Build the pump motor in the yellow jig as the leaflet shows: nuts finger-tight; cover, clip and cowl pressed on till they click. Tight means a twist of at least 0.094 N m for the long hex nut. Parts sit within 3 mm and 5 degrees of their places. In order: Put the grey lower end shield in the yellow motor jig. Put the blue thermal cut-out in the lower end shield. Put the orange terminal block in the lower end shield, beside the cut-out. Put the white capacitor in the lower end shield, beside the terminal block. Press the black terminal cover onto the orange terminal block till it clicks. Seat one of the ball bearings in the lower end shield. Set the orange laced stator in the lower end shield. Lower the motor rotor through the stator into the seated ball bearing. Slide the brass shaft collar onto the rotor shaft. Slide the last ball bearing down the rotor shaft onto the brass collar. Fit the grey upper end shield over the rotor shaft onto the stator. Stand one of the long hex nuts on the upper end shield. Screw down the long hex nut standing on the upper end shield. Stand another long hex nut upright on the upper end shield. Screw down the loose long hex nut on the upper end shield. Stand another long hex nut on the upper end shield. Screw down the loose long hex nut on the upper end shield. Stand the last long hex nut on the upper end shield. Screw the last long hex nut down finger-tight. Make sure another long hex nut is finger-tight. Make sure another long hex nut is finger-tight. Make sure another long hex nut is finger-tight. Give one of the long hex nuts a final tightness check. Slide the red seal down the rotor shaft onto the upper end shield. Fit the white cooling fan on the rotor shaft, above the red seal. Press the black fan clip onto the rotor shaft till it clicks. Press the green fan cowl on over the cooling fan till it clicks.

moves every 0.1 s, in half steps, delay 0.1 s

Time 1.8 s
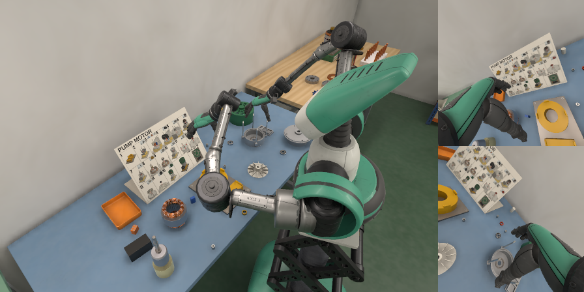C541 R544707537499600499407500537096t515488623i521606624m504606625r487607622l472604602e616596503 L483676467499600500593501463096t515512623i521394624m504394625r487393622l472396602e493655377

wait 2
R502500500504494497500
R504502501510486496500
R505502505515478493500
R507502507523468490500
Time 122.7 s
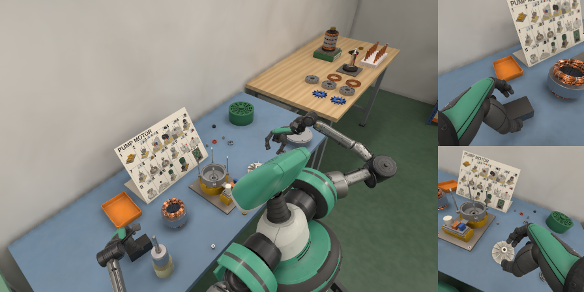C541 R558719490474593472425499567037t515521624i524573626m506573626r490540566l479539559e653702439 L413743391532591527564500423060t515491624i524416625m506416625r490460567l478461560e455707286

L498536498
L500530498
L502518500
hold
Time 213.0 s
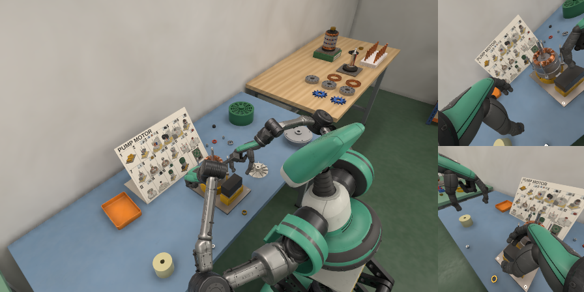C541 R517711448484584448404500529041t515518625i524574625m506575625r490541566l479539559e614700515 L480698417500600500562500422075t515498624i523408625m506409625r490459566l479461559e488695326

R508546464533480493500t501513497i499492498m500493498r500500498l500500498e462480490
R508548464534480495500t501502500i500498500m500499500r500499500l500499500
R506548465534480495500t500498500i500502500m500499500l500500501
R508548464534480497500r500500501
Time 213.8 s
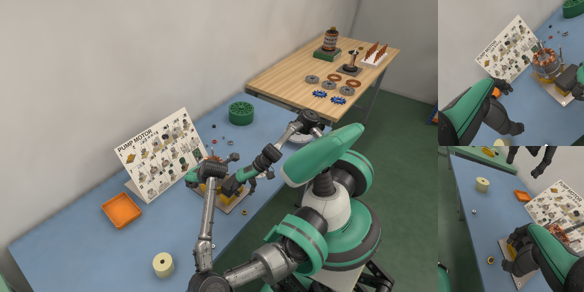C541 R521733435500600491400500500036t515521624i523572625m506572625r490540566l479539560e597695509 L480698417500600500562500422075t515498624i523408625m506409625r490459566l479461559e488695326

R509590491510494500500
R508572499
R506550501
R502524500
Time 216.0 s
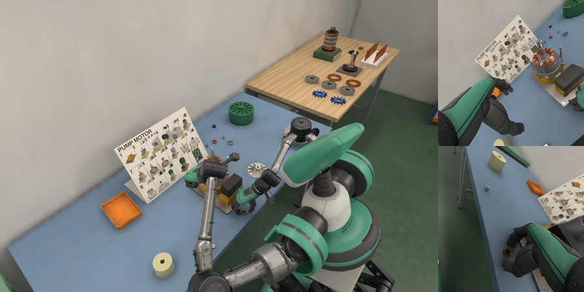C541 R521760433500600500400500494036t514521624i523572625m506572625r490540566l479539560e592706508 L480698417500600500562500422075t515498624i523408625m506409625r490459566l479461559e488695326

R500498500i501500501
hold
hold
R502500500
Ri500501500
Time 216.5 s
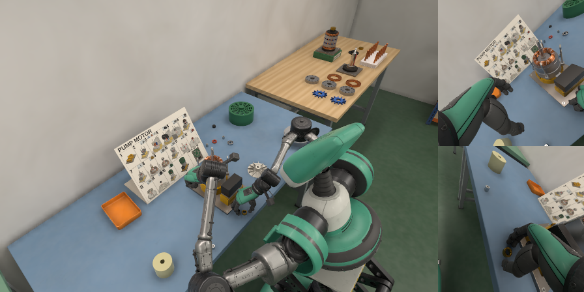C541 R521760433500600500400500494036t515521624i524572626m506572625r490540566l479539560e592705508 L480698417500600500562500422075t515498624i523408625m506409625r490459566l479461559e488695326

Rt500503501i500495500m500498501
R502500498t500504500i500494499m500496500
R504500497t500505500i500493499m500496500
Rt500506500i500494500m500495500
Rm500495500
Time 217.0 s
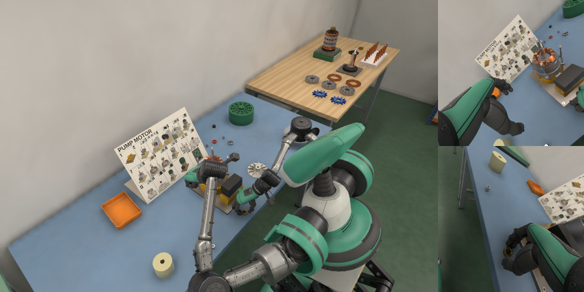C541 R522760433500600500400500494028t515524624i524566625m506569625r490540566l479539560e592705508 L480698417500600500562500422075t515498624i523408625m506409625r490459566l479461559e488695326

Rt500504500i500496500m500495500
Rt500505500i500494500m500495500
Rt500505500i500494500m500495500
Rt500501500i500499500m500499500
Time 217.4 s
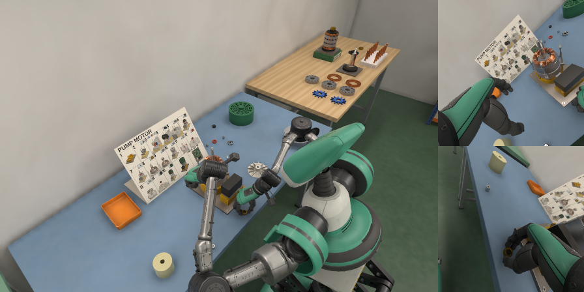C541 R522760433500600500400500494019t515529625i524562626m506563625r490540566l479539560e592705508 L480698417500600500562500422075t515498624i523408625m506409625r490459566l479461559e488695326

Rt501508497i499497498m500497498r500500499l500500499
Rt502515495i498495497m499495497r500500497l500500497
Rt502518494i498492497m499492497l501500497
Rr500500497
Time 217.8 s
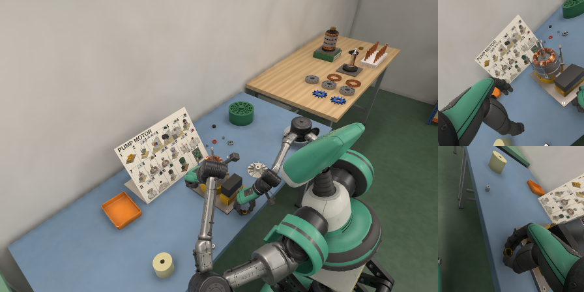C541 R522760433500600500400500494016t515531624i524561625m506562625r490540565l479539559e592705508 L480698417500600500562500422075t515498624i523408625m506409625r490459566l479461559e488695326

Rr500500497l501501497
Rm500492496
Rt501515495r500500497
Rr500500497l500500498
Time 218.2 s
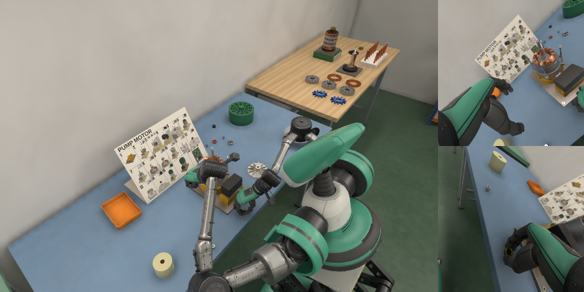C541 R522760433500600500400500494015t515532624i524560625m506562625r490540561l479540555e592705508 L480698417500600500562500422075t515498624i523408625m506409625r490459566l479461559e488695326

R502494500
R502476500m500492497r500501497l500500498
R500452500
R498424500
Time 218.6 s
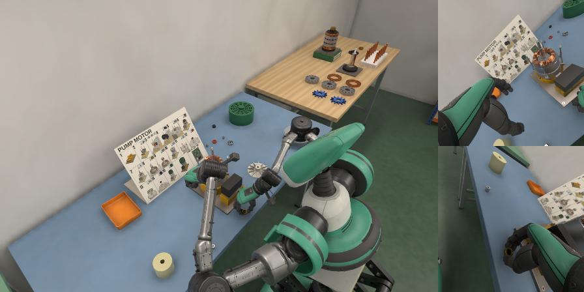C541 R522758433500600500400500494015t515531624i524560625m506562625r491540558l479540553e592704508 L480698417500600500562500422075t515498624i523408625m506409625r490459566l479461559e488695326

R500402500t500515496r499501499l500501499
R500388500
R495386505
R485388519500502500500t501516495r500502499l500501499
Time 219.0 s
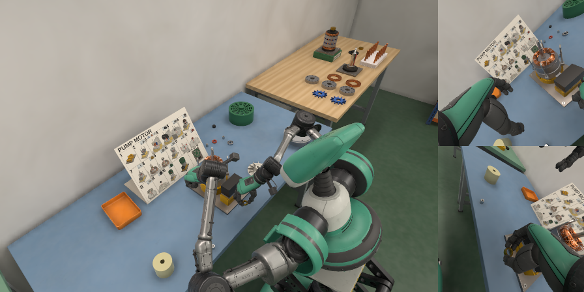C541 R522740433500600500400500494015t515531624i524560625m506562625r490542556l479541552e593695508 L480698417500600500562500422075t515498624i523408625m506409625r490459566l479461559e488695326

R471394533500506500500
R458406551500510500500
R445420564500512500500
R440428570500512500500
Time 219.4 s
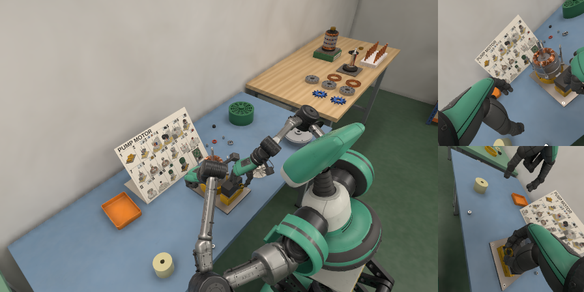C541 R517718439500600500400500498015t514531624i524560625m506562625r490543556l478542551e594687506 L480698417500600500562500422075t515498624i523408625m506409625r490459566l479461559e488695326

R439432573500514500500
R439432573500514502500
R439432575502514502500
R437432575502514502500
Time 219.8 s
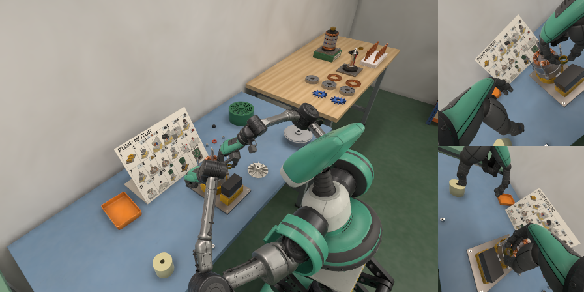C541 R504704454500600499400501507015t514531624i524560625m506562625r490543556l478542551e592683504 L480698417500600500562500422075t515498624i523408625m506409625r490459566l479461559e488695326

R439438573502514502500
R440462568500512502500
R449490561500512502500
R468520540
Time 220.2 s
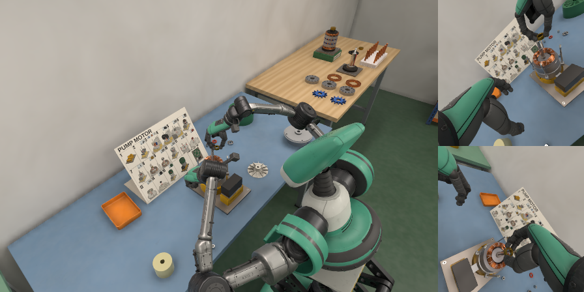C541 R492692469500600500401500516015t514531624i524560625m506562625r490543556l478542551e586679498 L480698417500600500562500422075t515498624i523408625m506409625r490459566l479461559e488695326

R488532516
R498524502
hold
hold
